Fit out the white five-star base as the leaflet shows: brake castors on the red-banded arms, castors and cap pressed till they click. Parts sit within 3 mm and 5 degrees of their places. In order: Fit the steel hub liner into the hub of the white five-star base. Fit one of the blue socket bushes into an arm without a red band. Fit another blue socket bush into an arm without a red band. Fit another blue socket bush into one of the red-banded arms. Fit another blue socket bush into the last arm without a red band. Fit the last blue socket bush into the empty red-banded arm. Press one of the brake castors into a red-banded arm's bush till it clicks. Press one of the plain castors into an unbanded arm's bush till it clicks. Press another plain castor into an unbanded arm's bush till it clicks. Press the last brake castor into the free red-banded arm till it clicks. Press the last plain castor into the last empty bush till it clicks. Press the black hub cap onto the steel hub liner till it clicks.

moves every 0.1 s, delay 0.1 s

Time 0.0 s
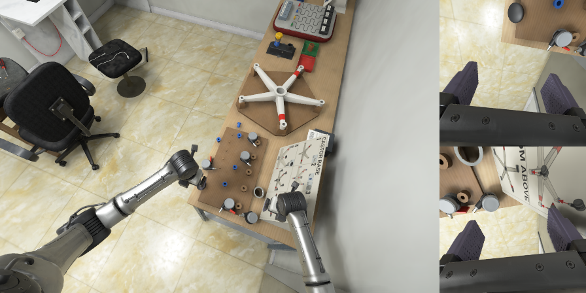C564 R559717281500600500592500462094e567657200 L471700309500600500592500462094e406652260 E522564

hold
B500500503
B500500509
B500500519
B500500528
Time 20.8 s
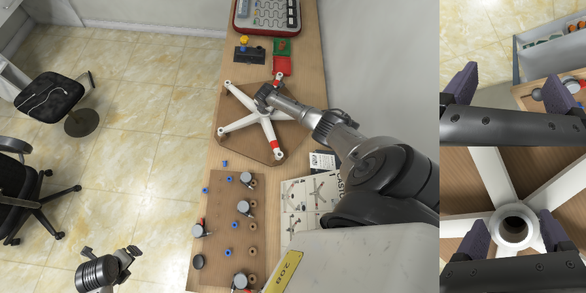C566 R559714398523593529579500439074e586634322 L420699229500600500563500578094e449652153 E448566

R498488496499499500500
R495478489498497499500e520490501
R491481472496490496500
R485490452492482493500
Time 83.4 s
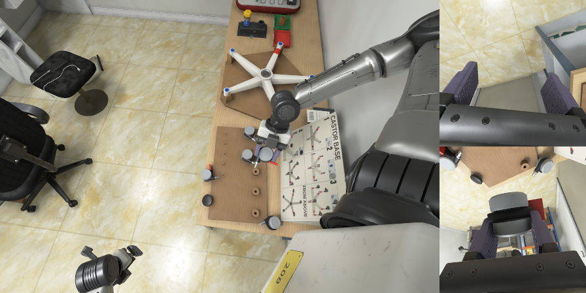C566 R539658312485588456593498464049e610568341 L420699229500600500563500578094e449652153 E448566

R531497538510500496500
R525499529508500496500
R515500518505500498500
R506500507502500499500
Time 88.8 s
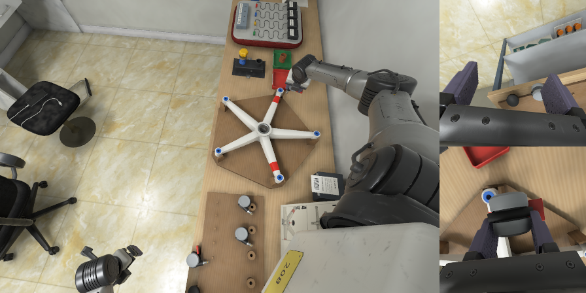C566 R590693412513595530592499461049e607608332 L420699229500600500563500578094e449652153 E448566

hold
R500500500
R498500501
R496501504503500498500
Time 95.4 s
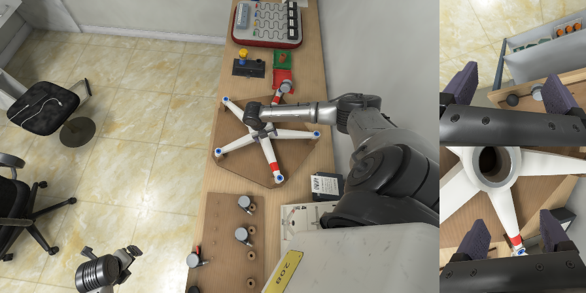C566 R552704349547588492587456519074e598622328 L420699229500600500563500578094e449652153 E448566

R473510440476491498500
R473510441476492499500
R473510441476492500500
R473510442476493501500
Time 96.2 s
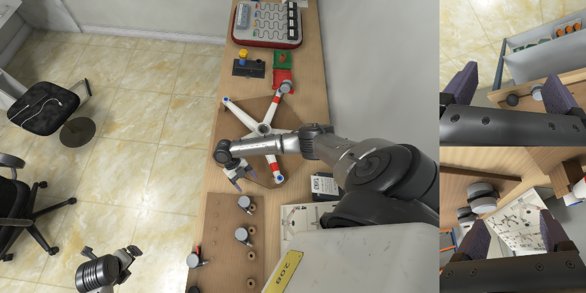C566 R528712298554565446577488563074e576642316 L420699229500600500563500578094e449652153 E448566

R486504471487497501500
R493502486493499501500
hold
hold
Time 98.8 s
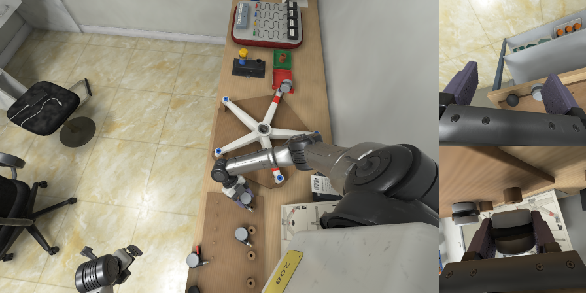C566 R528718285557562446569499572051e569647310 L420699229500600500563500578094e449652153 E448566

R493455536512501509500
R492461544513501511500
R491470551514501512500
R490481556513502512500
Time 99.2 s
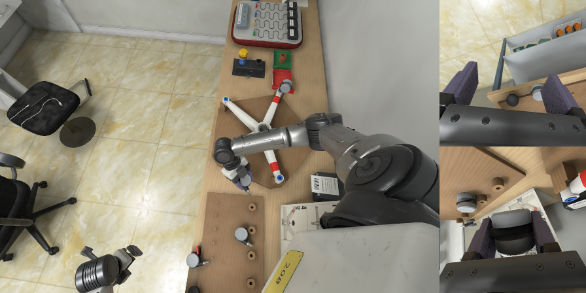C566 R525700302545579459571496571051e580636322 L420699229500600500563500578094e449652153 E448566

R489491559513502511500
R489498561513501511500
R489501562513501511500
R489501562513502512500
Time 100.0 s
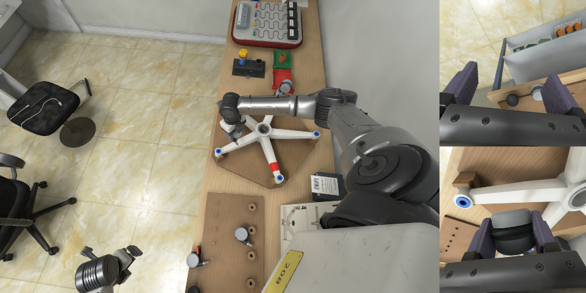C566 R517696356513599493576495565051e584623333 L420699229500600500563500578094e449652153 E448566

R489501561512501512500
R489500562513501512500
R489500561513502512500
R489500560512502512500
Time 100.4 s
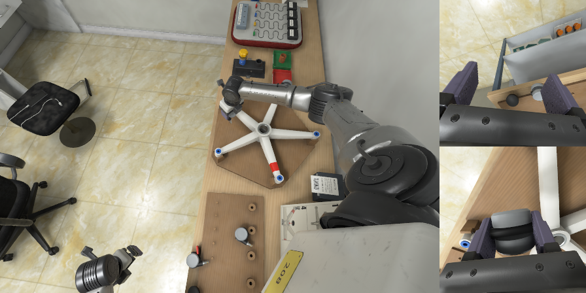C566 R512696383495599511578497563051e579621336 L420700229500600500563500578094e449652153 E448566

R489499557511501511500
R491499544509501509500
R494500530507501506500
R498501515504501503500
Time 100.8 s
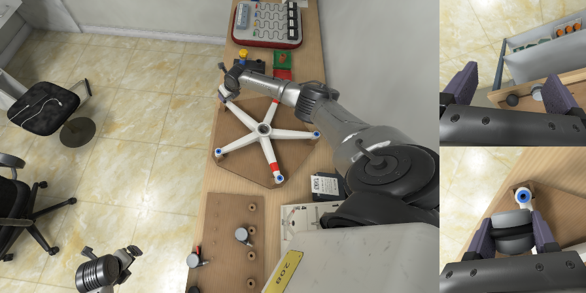C566 R508696405481595526579500561051e570622337 L420699229500600500563500578094e449652153 E448566

hold
hold
hold
hold
hold
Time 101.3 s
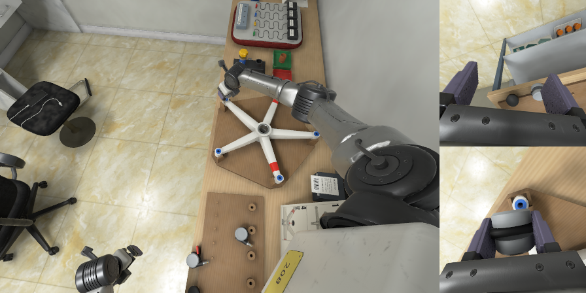C566 R508696407480594528580499560051e568623337 L420699229500600500563500578094e449652153 E448566

R501501504503500503500
R503501509506500505500
R507500514509499507500
R507499516512499509500
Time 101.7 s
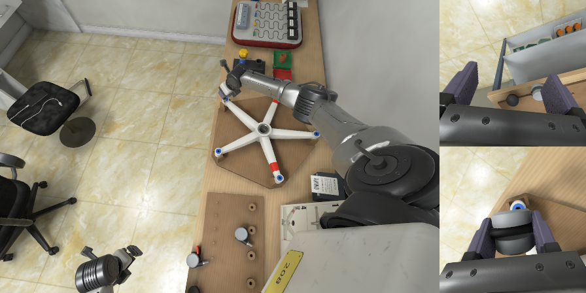C566 R509696410475591534580500560051e569623337 L420699229500600500563500578094e449652153 E448566

R506500514511500508500
R504501510508500505500
R502504506504500503500
R501507502
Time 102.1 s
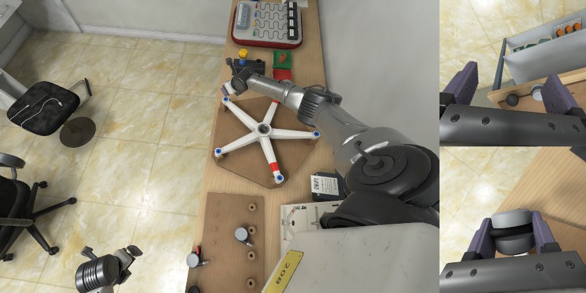C566 R512697415466582546579499561051e572625335 L420699229500600500563500578094e449652153 E448566

R500509499
R500509500
R500507500
R500506500
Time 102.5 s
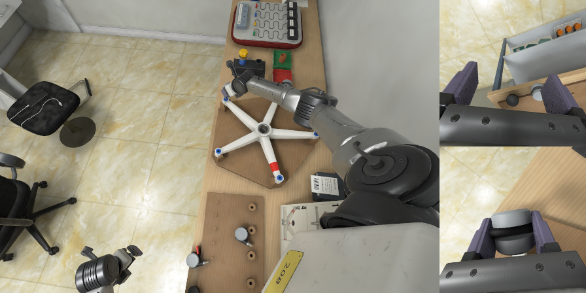C566 R512701415466582546579499561051e570626334 L420699229500600500563500578094e449652153 E448566

R500506500
R500506500
R500506499
hold
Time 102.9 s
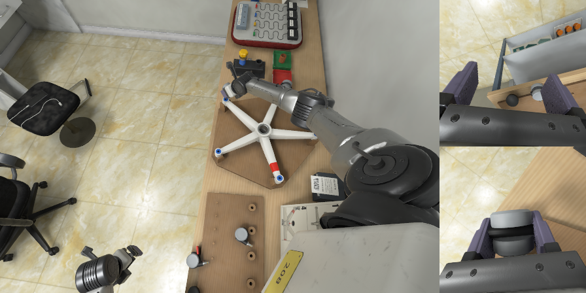C566 R511702416465581546579500561051e568627334 L420700229500600500563500578094e449652153 E448566

hold
R502500498
R502495498
R501490499
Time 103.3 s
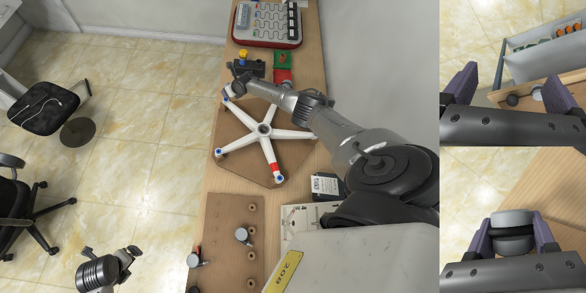C566 R511702415465582546579499561051e569627334 L420700229500600500563500578094e449652153 E448566

R500488501
hold
R500498500
hold
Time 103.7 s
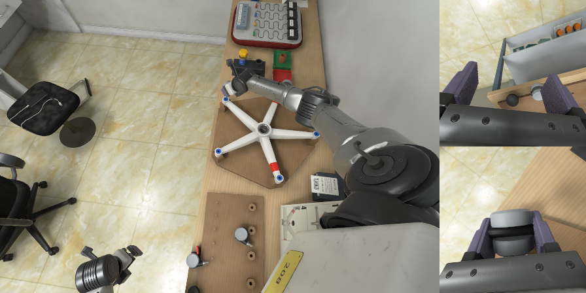C566 R512698415466582546579499561051e571625335 L420699229500600500563500578094e449652153 E448566

hold
R500501501497500501500
R499503502494499503500
R498503503494498504500
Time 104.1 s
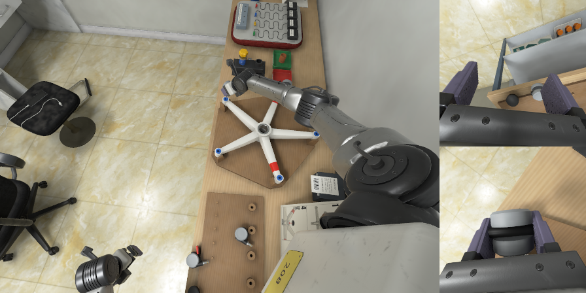C566 R511699415464583542579504561051e570625335 L420699229500600500563500578094e449652153 E448566

R499503502495499503500
R499504500
R500505500499500500500
R500504500
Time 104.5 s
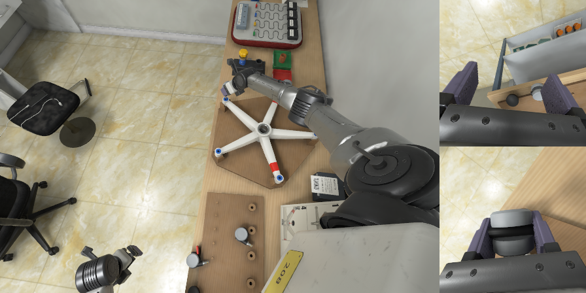C566 R511701416461584538578509562051e567625335 L420699229500600500563500578094e449652153 E448566

R500503500
R500504500
R500506500
R500506500
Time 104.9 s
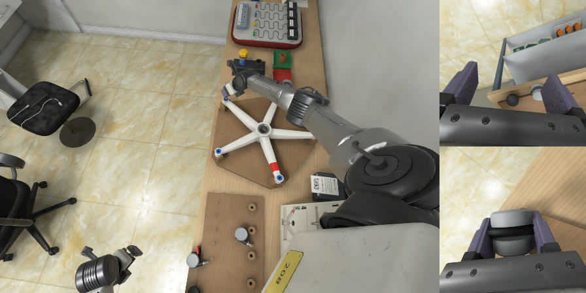C566 R511703416461584538578509562051e565626335 L420699229500600500563500578094e449652153 E448566

R500506500
R501504500
hold
hold
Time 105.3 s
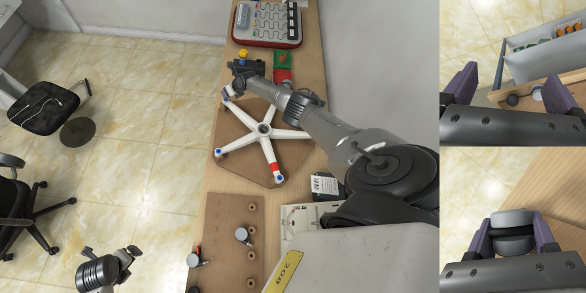C566 R511704416461584538578509562051e562627335 L420699229500600500563500578094e449652153 E448566

hold
hold
hold
R501500501
hold
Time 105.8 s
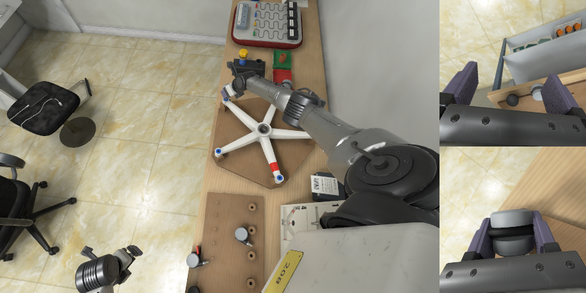C566 R511705416461584538578509562051e562627335 L420699229500600500563500578094e449652153 E448566

hold
R501505501
R501510501
R500511502
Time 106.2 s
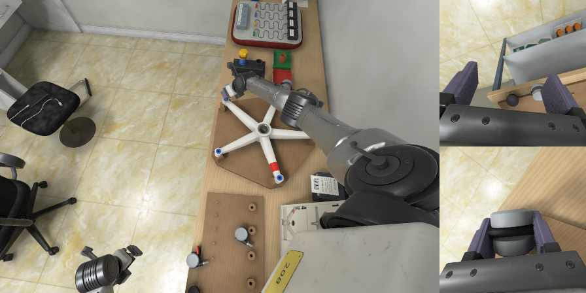C566 R511706416461584537578509562051e560627335 L420699229500600500563500578094e449652153 E448566

R499511503501500498500
R500514502502500496500
R500514499
R500514497501501497500
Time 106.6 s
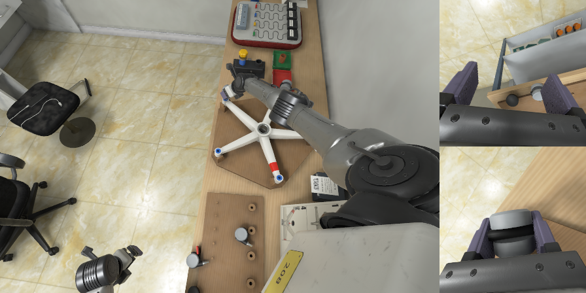C566 R511708417461584537577508563051e553626335 L420700229500600500563500578094e449652153 E448566

R500512498
R499500500500500500500
hold
R499500500
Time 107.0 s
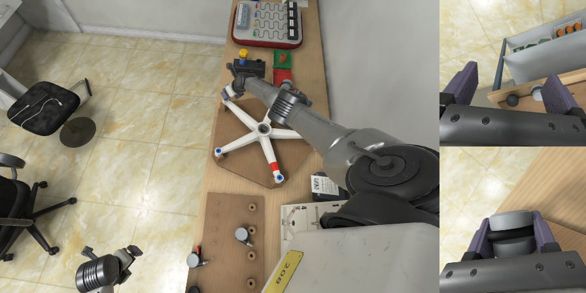C566 R511708418460584537577509564051e552625335 L420700229500600500563500578094e449652153 E448566

hold
hold
R500497499500502500500
R500495495499502501500
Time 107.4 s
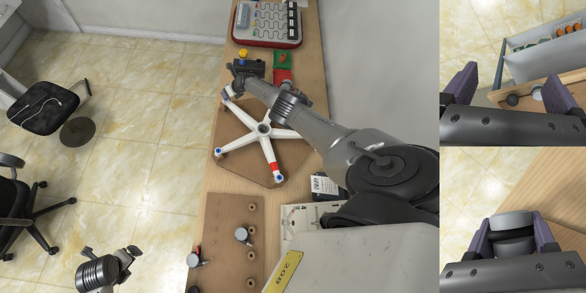C566 R511708417461584538577508563051e554626335 L420699229500600500563500578094e449652153 E448566

R500495495
hold
R500501497499500500500
L500501499
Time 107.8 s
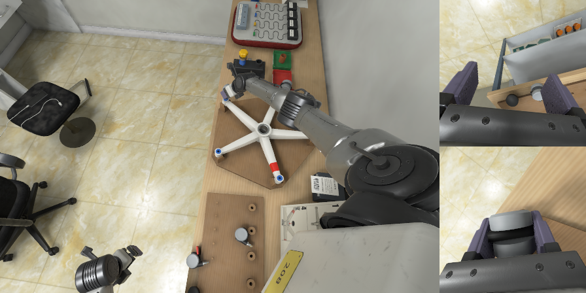C566 R511706417460584538578509562051e559627334 L420699229500600500563500578094e449652153 E448566

hold
R500501497499500500500
R499501498504500499500
R499502498508500499500
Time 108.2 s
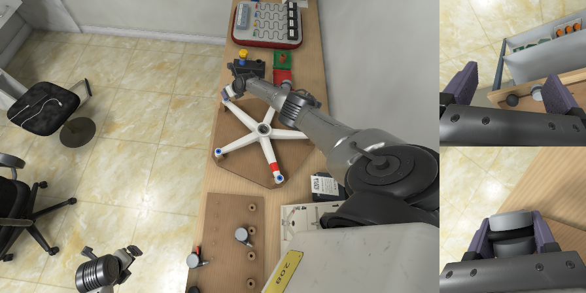C566 R511706416461583539578508561051e559627334 L420700229500600500563500578094e449652153 E448566

R499503499506500500500
R500504500
R498508502500500499500
R498511503501500498500
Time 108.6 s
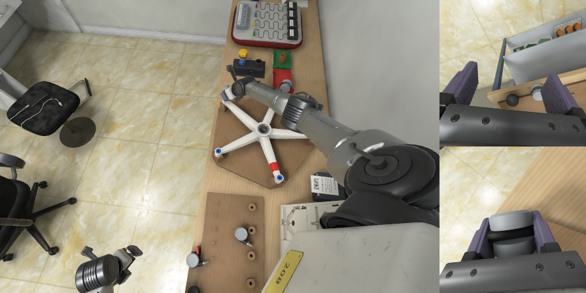C566 R511708416461581545578503562051e561629333 L420700229500600500563500578094e449652153 E448566

R498515502502500497500
R498517502
R498499501500500500500
hold
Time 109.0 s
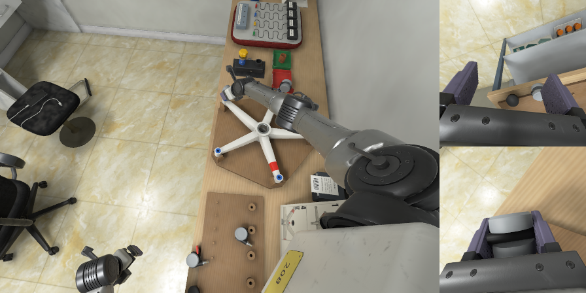C566 R510709417461580545578503562052e557628333 L420700229500600500563500578094e449652153 E448566

hold
hold
hold
R499495500
R499492499499500501500
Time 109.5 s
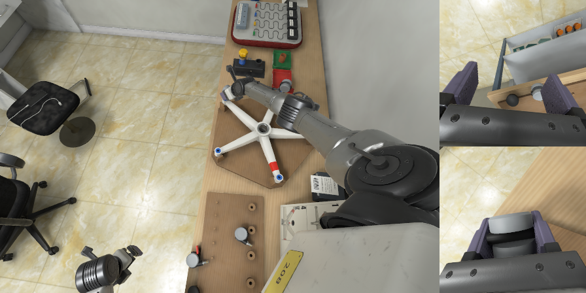C566 R510709417461580545578503562051e558629333 L420700229500600500563500578094e449652153 E448566

R500492500
hold
hold
R499497500
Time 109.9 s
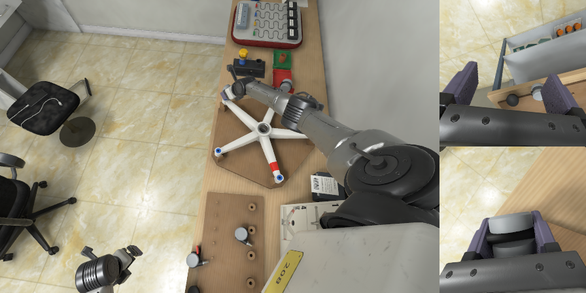C566 R511707416460580545578503562051e561629333 L420700229500600500563500578094e449652153 E448566

hold
hold
R499501501499500500516
R499504500
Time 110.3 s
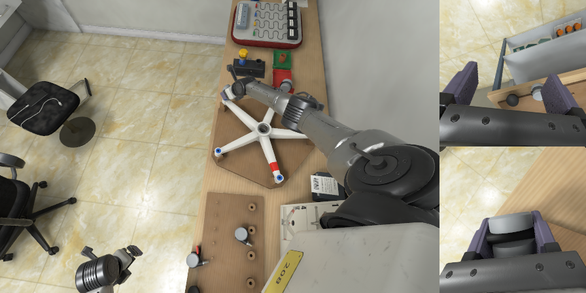C566 R510707416460580545578503563051e561629333 L420700229500600500563500578094e449652153 E448566

R499503500
R499500500500500500500
hold
R502502499
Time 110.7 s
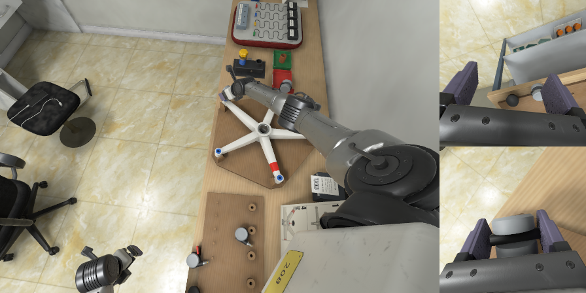C566 R510708417461580545578503563067e559629333 L419700229500600500563500578094e449652153 E448566

hold
hold
hold
hold
R503491498500500500507
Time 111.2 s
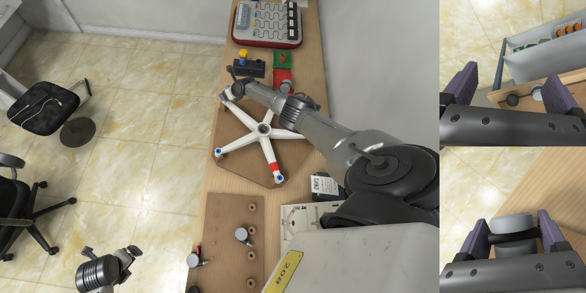C566 R510708416461580545578503562067e559629333 L420700229500600500563500578094e449652153 E448566

R505480495
R509472487498499498500
R510468476497498495500
R510478461494497490500
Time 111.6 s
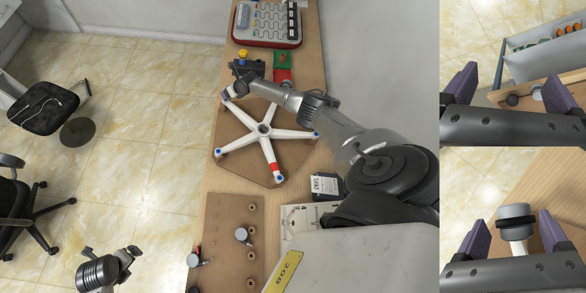C566 R513699412462582543578503563074e572627333 L420700229500600500563500578094e449652153 E448566

R509491450491496486500
R507500444490496483500
R507502443490495483500
R508502445490495483500
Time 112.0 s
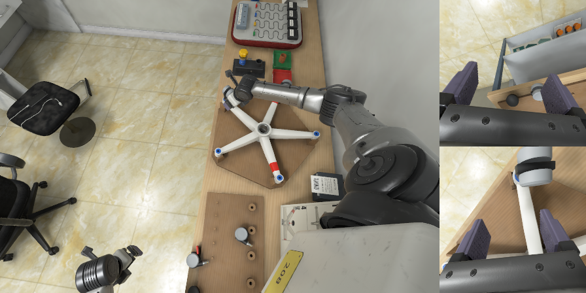C566 R517695387482594529573493568074e589621333 L420700229500600500563500578094e449652153 E448566

R508501449490496484500
R505501459492497487500
R504501472494497491500
R502501485496498495500
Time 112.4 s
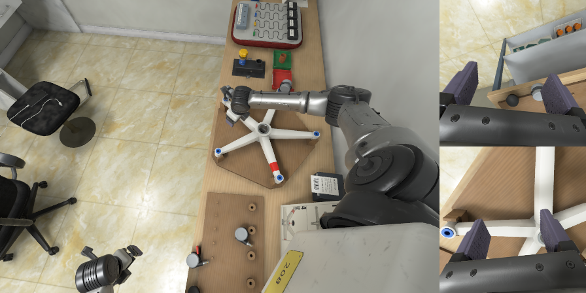C566 R519695371498598519568488572074e591620333 L420700229500600500563500578094e449652153 E448566

hold
hold
hold
B500501500
B496506500
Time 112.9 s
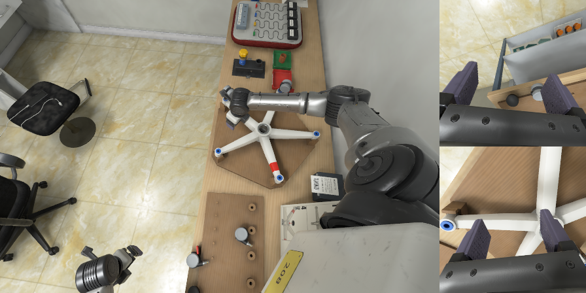C566 R519695368500599516567488573074e590621333 L420700229500600500563500578094e449652153 E448566

B490517500
B483529500
B476539500
B472547500
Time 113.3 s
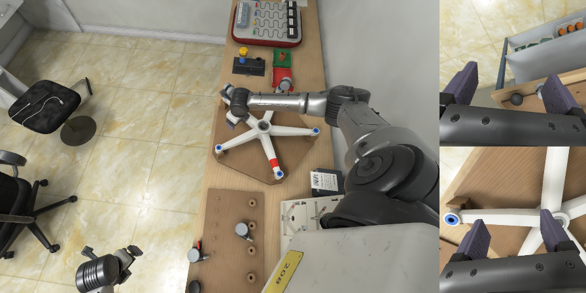C566 R519695369500599516567488573074e590621332 L420700230500600500563500578094e449652153 E448566

B470551500
B470551500
B472547500
B476540500
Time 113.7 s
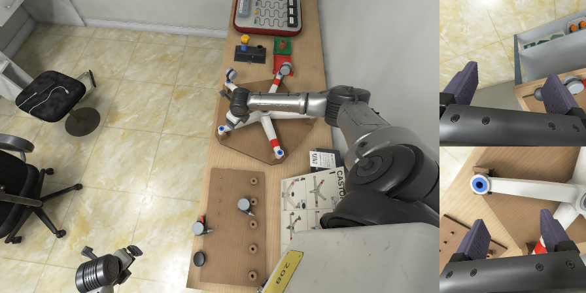C566 R519696368500599516567488573074e590621333 L420700229500600500563500578094e449652153 E448566

B482530500
B489519500
hold
hold
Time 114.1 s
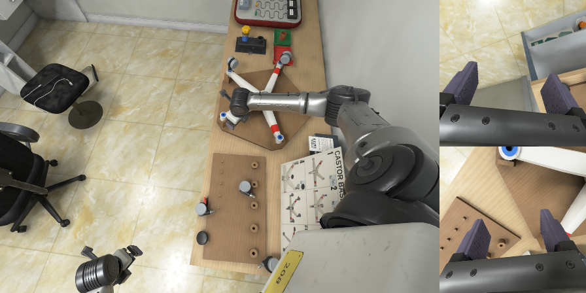C566 R519696368500599516567488573074e590620333 L420700229500600500563500578094e449652153 E448566

hold
hold
hold
hold
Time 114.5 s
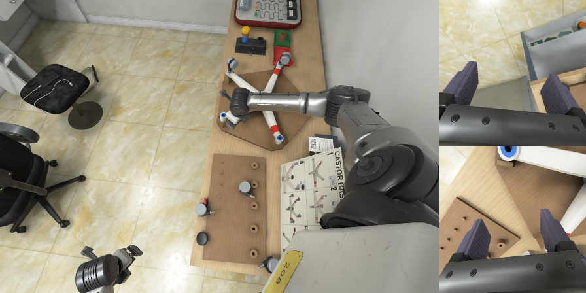C566 R519695369500599516567488573074e590621333 L420700229500600500563500578094e449652153 E448566

hold
R502500489498499498500
R503500475496498495500
R505501460493497492500
